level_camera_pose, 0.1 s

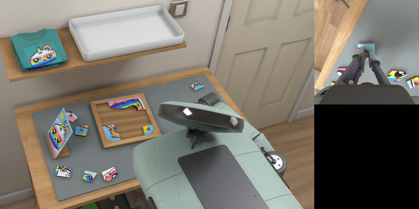R 321 1420 1193, 0 100 0, -85 0 53, 9. Base. Camera 1463, 7 71 70, 100 -9 0
R580855548500600500415500553009 B500500500

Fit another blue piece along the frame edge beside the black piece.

R579849549500600500411500547007
